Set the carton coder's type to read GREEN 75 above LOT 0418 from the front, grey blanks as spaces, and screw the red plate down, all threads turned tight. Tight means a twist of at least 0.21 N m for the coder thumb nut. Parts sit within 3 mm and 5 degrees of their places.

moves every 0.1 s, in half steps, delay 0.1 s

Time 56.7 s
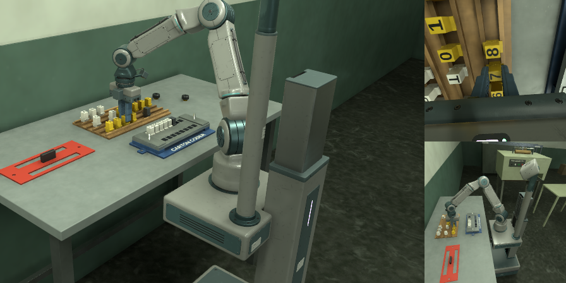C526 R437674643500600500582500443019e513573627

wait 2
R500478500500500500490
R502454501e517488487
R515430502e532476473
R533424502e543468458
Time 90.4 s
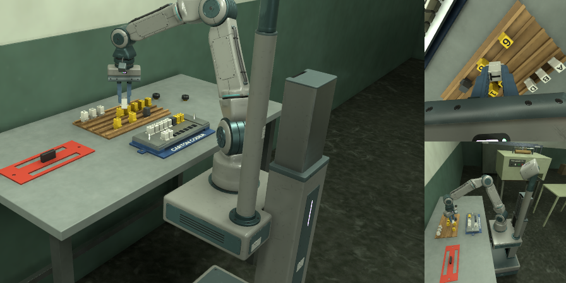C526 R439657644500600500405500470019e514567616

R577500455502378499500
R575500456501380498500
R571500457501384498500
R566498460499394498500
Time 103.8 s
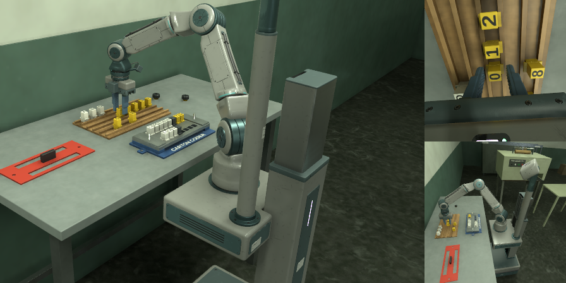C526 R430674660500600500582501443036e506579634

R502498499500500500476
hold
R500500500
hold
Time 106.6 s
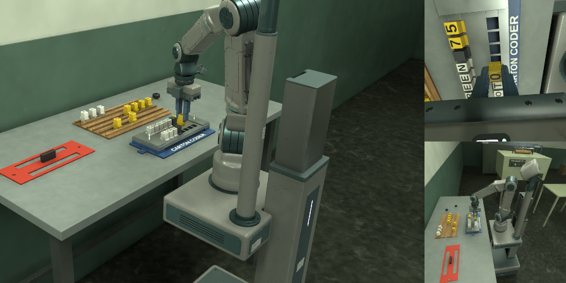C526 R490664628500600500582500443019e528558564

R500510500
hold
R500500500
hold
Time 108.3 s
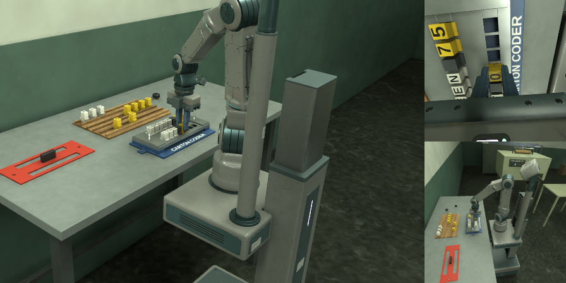C526 R490672628500600500582500443019e529557571

hold
R500500500500500500517
hold
hold
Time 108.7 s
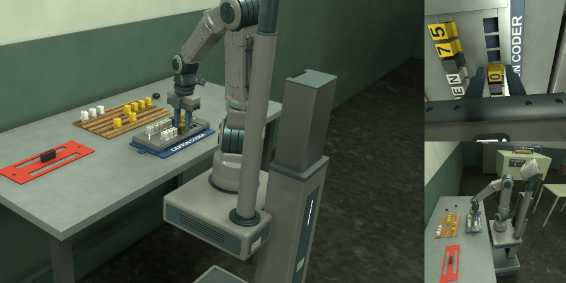C526 R490672628500600500582500443036e529557572

hold
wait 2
R501478502e493502473
R496456509500506500500
R477454537500530500500
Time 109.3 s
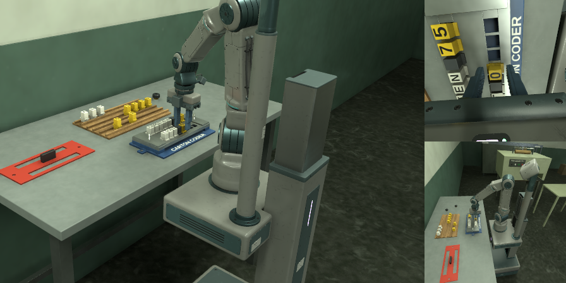C526 R490669628500600500582500443036e528557570

R458470569500558500500
R450486587498584501500
R452494585498596501500
R453500580500602500500
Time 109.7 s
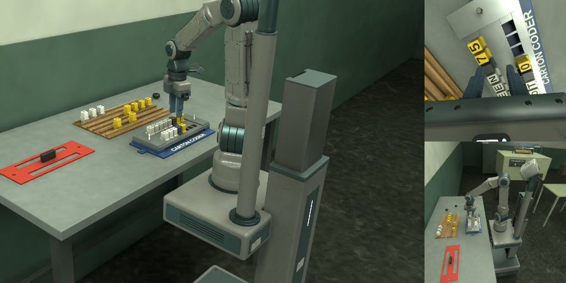C526 R482663641500600500550500413036e529557581

R451502583500606500500
R450502585500610500500
R447500590500616500500
R444500593500622500500
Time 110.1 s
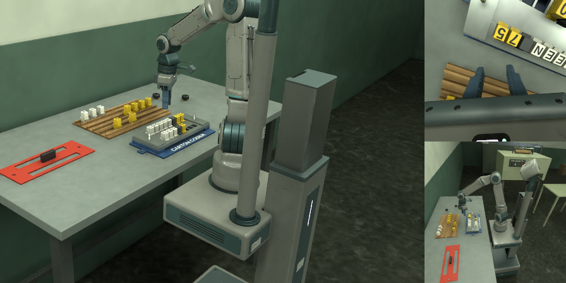C526 R472663658500600500478500402036e531561606

R442500596500624500500
R444502595500624500500e453540574
R445502593502624499500e451542564
R452504585502624501500e448542553
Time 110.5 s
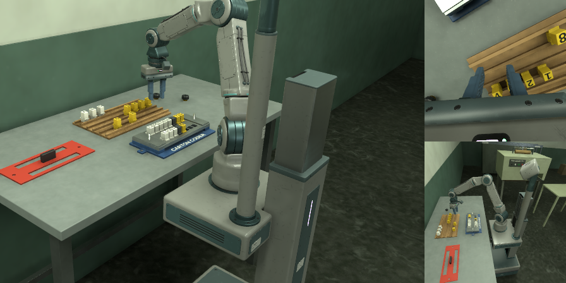C526 R460663677500600499411500454036e522568623

R458510569502624501500e447538536
R470514551501618502500
R483518529500600500500
R493514514500574500500
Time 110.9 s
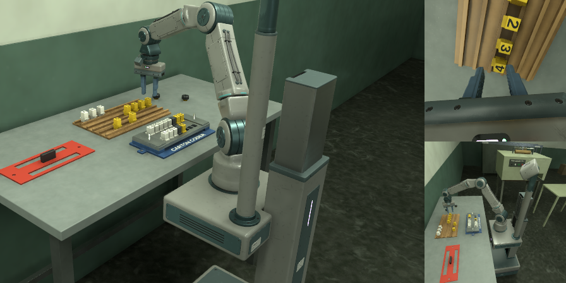C526 R452666691500600500406500535036e512576632

R497508505502538501500
hold
R499500498500500500500
hold
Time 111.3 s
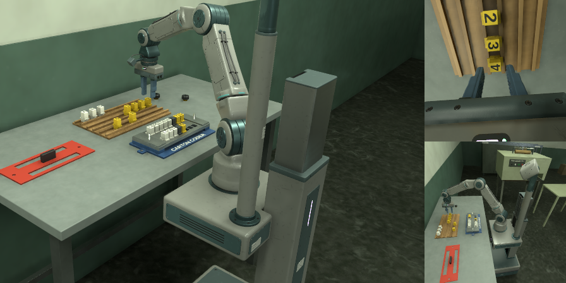C526 R451667692500600501418500557036e509577632

R500500500
R500506500
R499522498
R497534497
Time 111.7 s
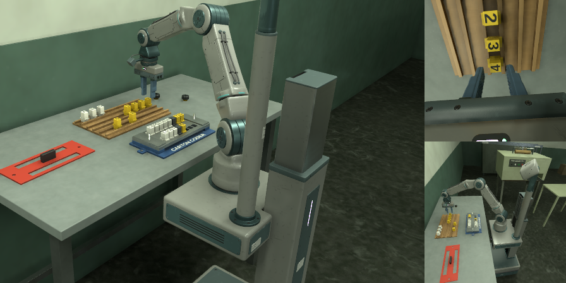C526 R451668691500600500418500557036e509578632

R498532499
R500522500
hold
hold
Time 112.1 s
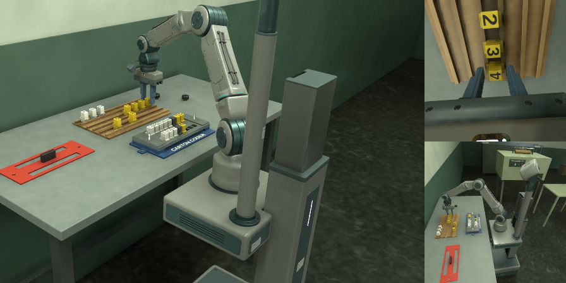C526 R451674691500600500418500557036e507579634

R500498500500500500476
hold
R500500500
hold
hold
R500500500500500500490
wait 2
R500476500
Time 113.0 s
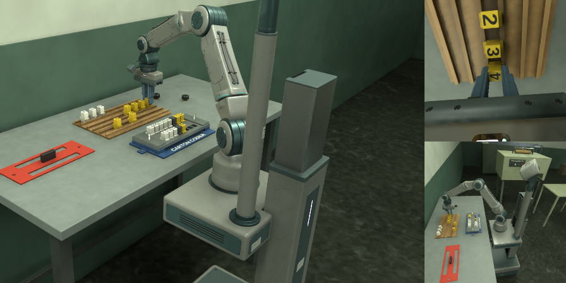C526 R451674691500600500418500557019e507579634

R501452498500496500500
R507430488500470500500
R518426475500440500500
R534442454500410500500e553460464
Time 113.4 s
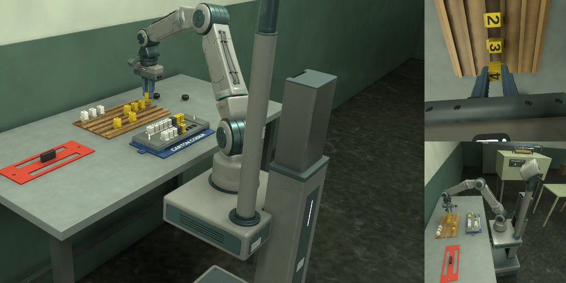C526 R452666690500600500414500550019e509577631

R547468434500390500500e561458455
R553488424500378500500e559458450
R554496422500376500500e553462443
R554498422499376498500e548464438
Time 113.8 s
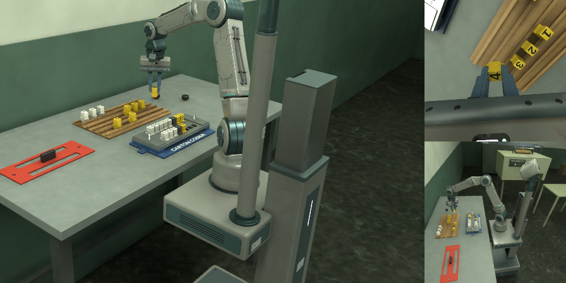C526 R460658679499600501402500481019e521568622

R556500421499376498500
R554500422499376498500
R554500422500378500500
R553498424500382500500
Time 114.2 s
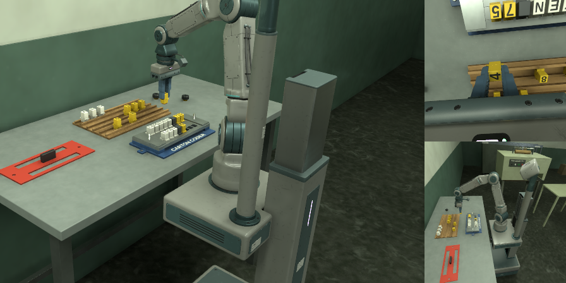C526 R471658663500600500452500412019e529561608

R551498427500384500500
R550500429501386498500
R550500429501388498500
R552504429500396500500
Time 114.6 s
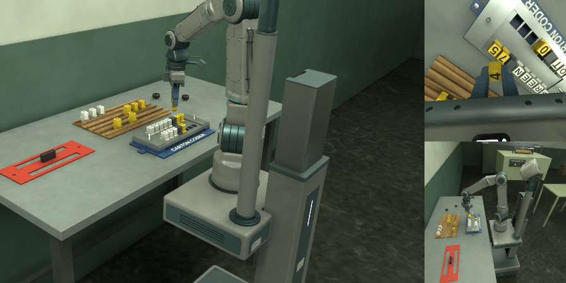C526 R482658648500600500531500405019e530557587

R551510427500408500500
R541526442500438500500
R524540465499470498500
R510542489
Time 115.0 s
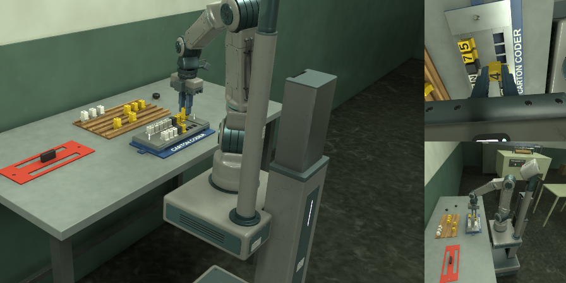C526 R492660634499600501580501440019e529558567

R502532499
R499516498
R500506500
hold
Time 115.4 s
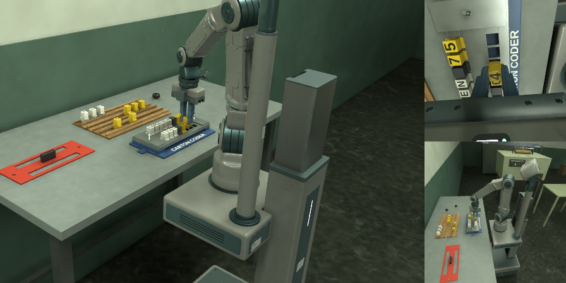C526 R493667632500600500582500443019e529557570

hold
hold
R498502501
R498506501
R498510501
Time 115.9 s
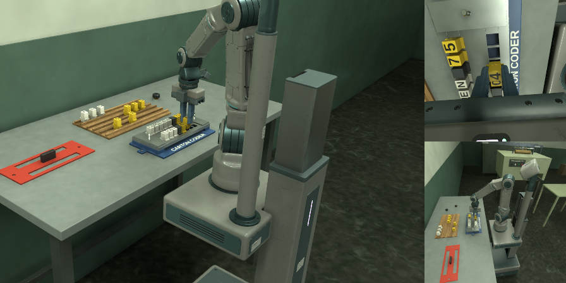C526 R493667632500600500582500443019e529557571

R500512500
R500512500
R500512500
R500512500
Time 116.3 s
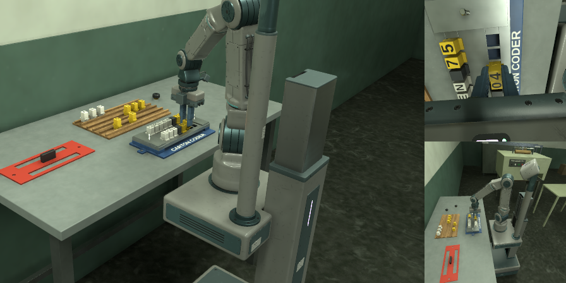C526 R493670632500600500582500443019e529557573

R500512500
R500510500
hold
hold
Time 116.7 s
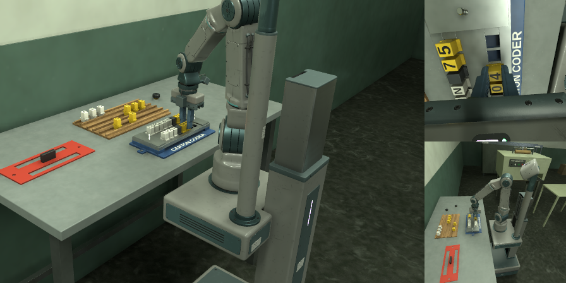C526 R493672632500600500582500443019e530557576

R500500500500500500517
hold
hold
hold
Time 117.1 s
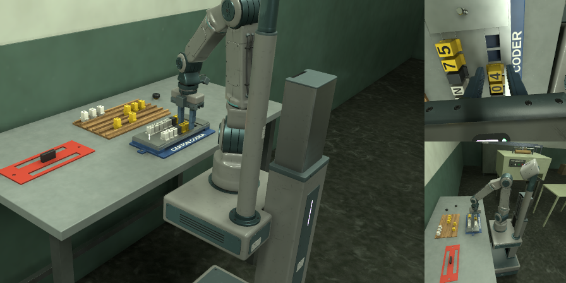C526 R493672632500600500582500443036e530557576

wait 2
R499476502
R489454507
R459454525
R425470546
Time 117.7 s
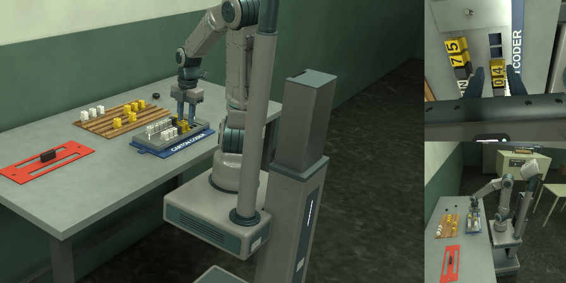C526 R491666633500600500582500443036e530557572

R403488562
R399496563
R396500562
R397500564
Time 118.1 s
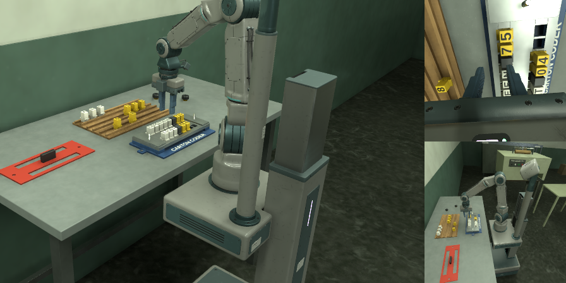C526 R472663645500600500582500443036e529558593

R399502563
R401502563
R402502560
R408504559
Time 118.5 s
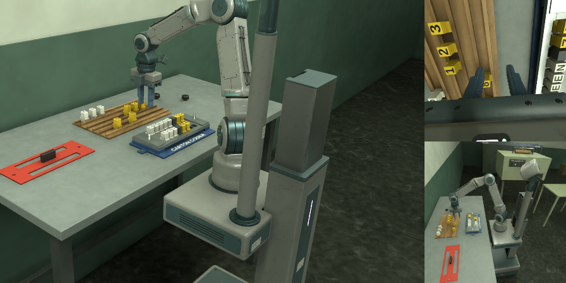C526 R451663658501600500582500443036e522565617

R422508549
R440514538
R460516523
R480518511
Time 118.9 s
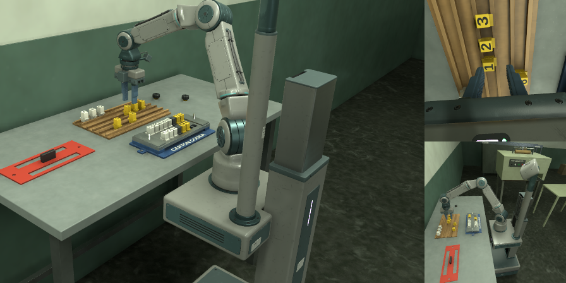C526 R437665667500600500582500443036e511575630

hold
R499504502
R500500500
hold
R500502500
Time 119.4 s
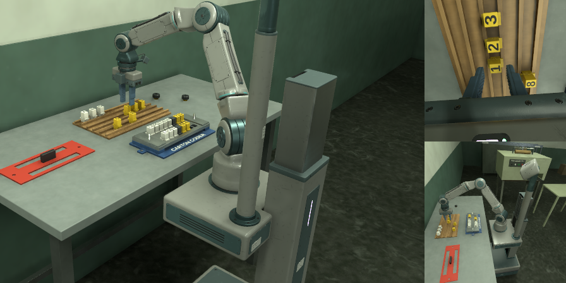C526 R435667668500600500582500443036e509577632

R500516500
R502532499
R502534499
R500524500
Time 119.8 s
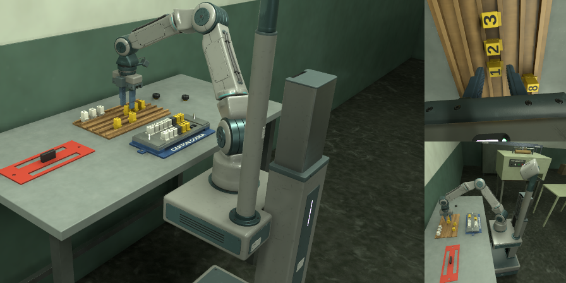C526 R435671668500600500582500443036e508578633

R500512500
hold
hold
R500500500500500500476
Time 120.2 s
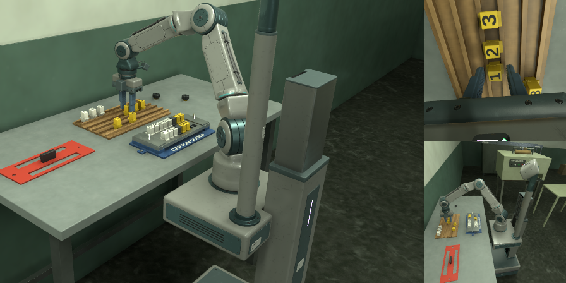C526 R435674668500600500582500443036e508579634

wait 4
R500500500500500500490
hold
hold
R500478500
R502454499
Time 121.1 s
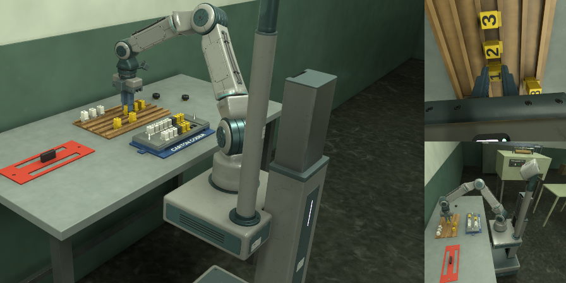C526 R435674668500600500582500443019e508579634

R514428492e527476478
R531422484e540466465
R558440470
R580468459
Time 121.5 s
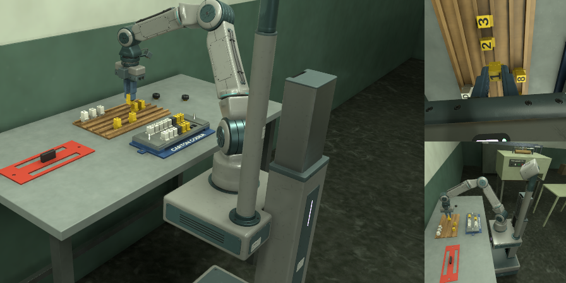C526 R439660666500600501582501443019e513574629

R595490453
R597496452
R595500451
R595500451
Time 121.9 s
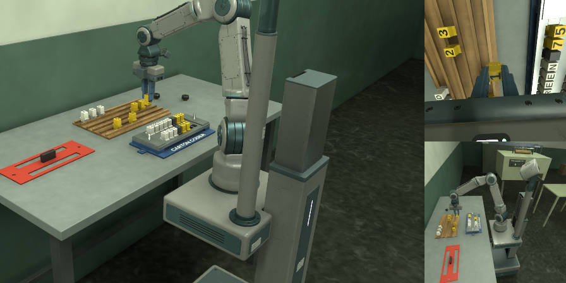C526 R458658656500600501582501443019e524564614

R595500451
R595498451
R595498451
R595500453
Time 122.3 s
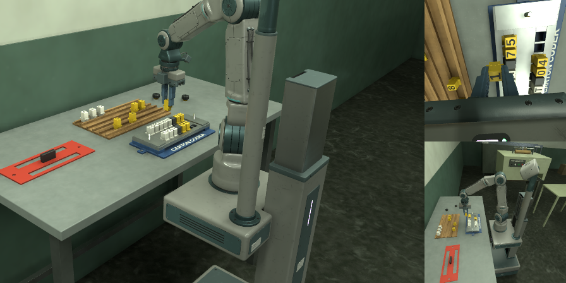C526 R477658646500600500582500443019e530558592

R589508454
R579518461
R551532474
R526542487
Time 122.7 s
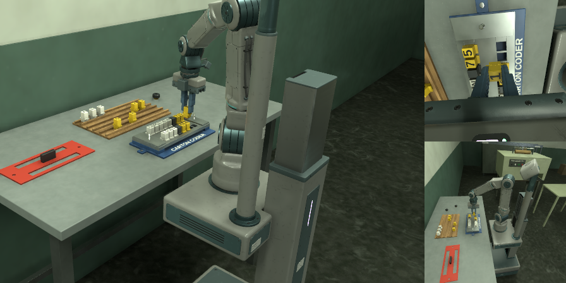C526 R495660638500600500582500443019e529557571

R507538496
R502526499
hold
R498504501
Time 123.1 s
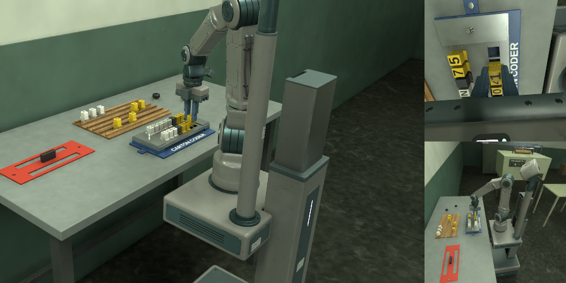C526 R496667637500600500582500443019e530557573

hold
hold
hold
R501504502
R502508501
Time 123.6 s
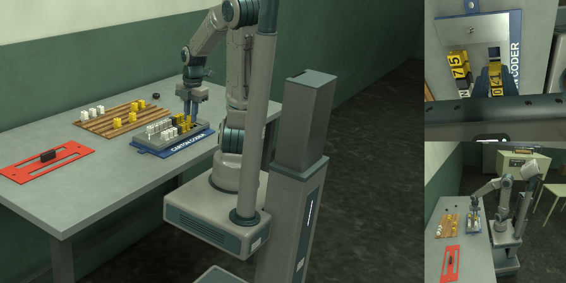C526 R496667637500600500582500443019e530557574

R502512501
R500512500
R500512500
R500512500
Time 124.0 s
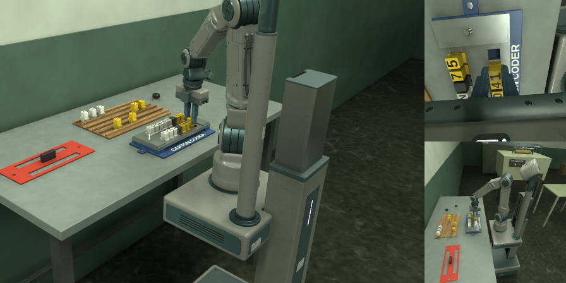C526 R496669637500600500582500443019e530557576

R500512500
R500510500
R500506500
hold
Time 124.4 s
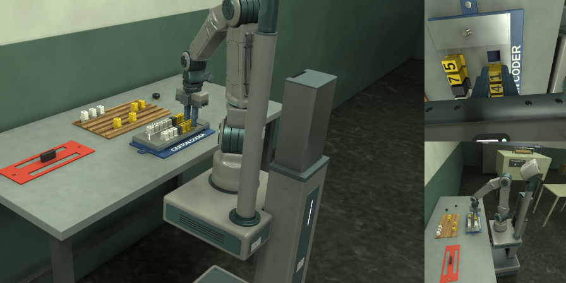C526 R496672637500600500582500443019e530557578

hold
R500500500501502502517
hold
R500500500500500500500
hold
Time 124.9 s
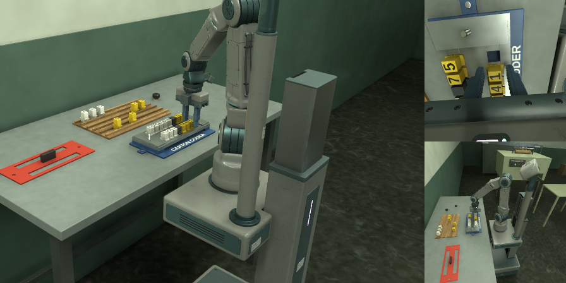C526 R496672637499600500582501443036e530557578

hold
hold
R496476501
R488454503
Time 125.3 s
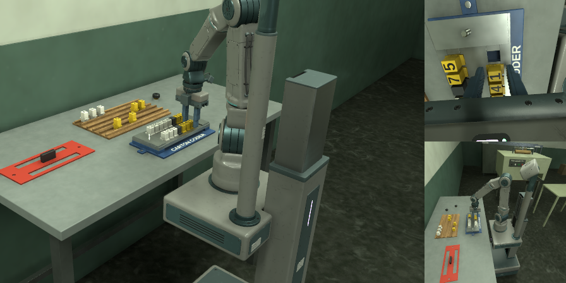C526 R496672637500600500582500443036e530557578

R454454512
R415470524
R390488530
R386496530
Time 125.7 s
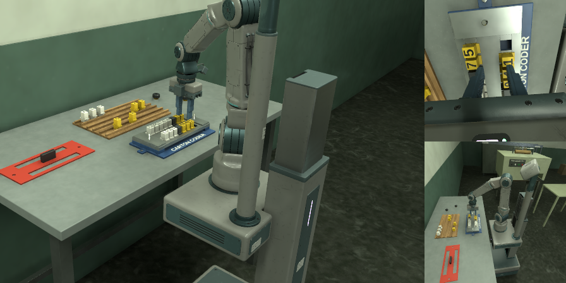C526 R488664639500600500582500443036e530557579

R383500528e489516625
R384500530
R388502531
R394504528
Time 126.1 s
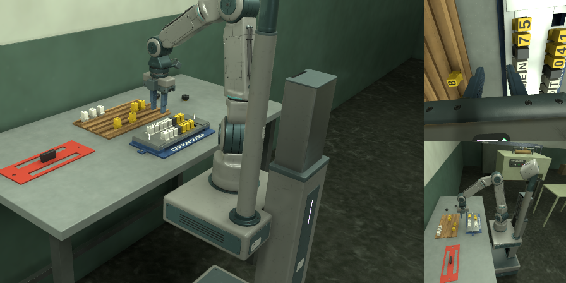C526 R464663645500600500582500443036e527560604

R411510523
R432514518
R457518511
R477518506
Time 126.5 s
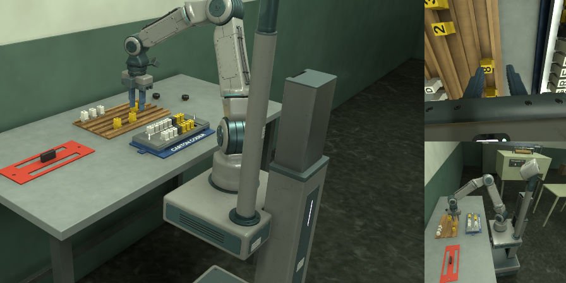C526 R446665650500600500582500443036e518567619

R492512502
hold
hold
hold
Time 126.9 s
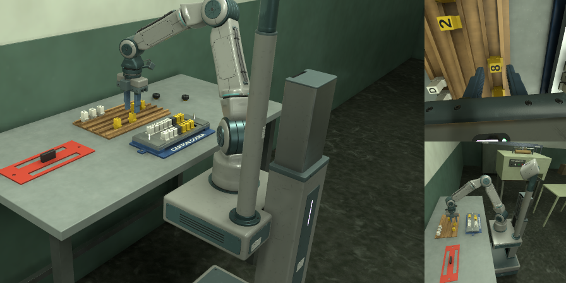C526 R442667651500600500582500443036e516569622

hold
R502518499
R502534501
R502536501
R500524500
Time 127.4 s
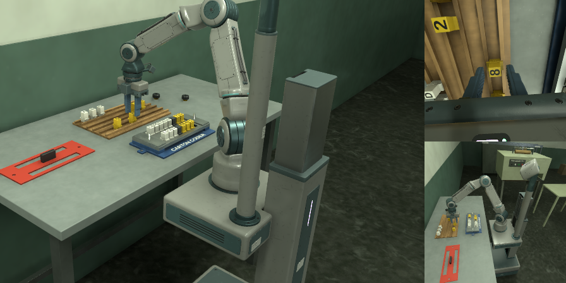C526 R443672651500600500582500443036e515570623

R500512500
R500504500
hold
R500498500500500500476
hold
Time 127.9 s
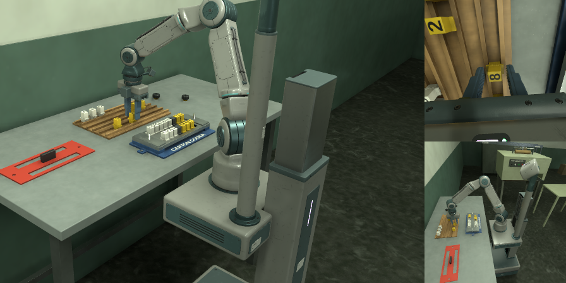C526 R443674651500600500582500443036e514571624

R500500500
hold
hold
hold
R500478500500500500490
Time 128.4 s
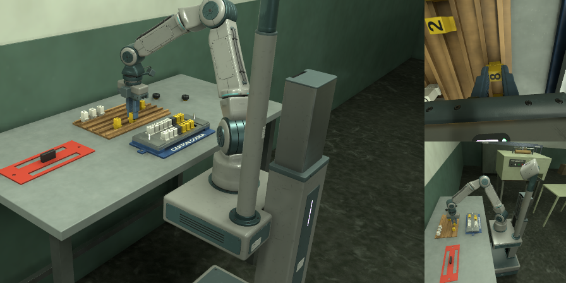C526 R443674651500600500582500443019e514571624

R504454499
R516428498
R534422495
R563440490
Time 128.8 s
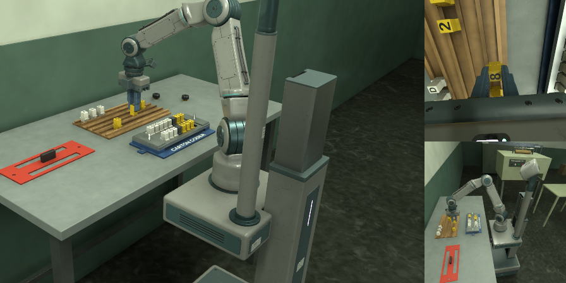C526 R445664651500600501582501443019e517568620

R589468483
R603490482
R605496483
R605500483
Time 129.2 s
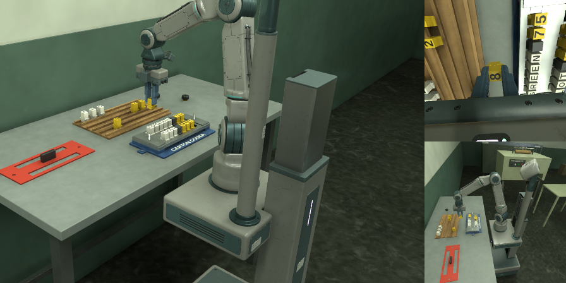C526 R463658648499600500582501443019e527560605

R605500483
R607500481
R605500481
R599508483
